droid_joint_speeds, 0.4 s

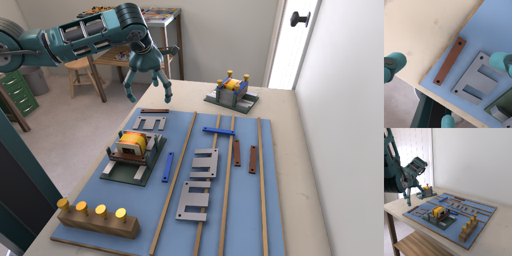R joints -33 12 89 38 -83 114, 374 278 88, 0 3 -100, 18 -98 -3, 107, tips 0 -62 153, 54 31 153, -53 31 152. Torso joints 796. Base. Camera 665 -288 455, -21 74 -64, 97 25 -3

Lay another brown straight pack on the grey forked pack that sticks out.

[-0.11, 0.08, -0.44, 0.12, 0.31, -0.25, 0.28, 0.000, 0.000, 0.000, 0.000, 0.000, 0.000, 0.000, 0.000, 0.000, 0.000, 0.000, 0.000, 0.000]
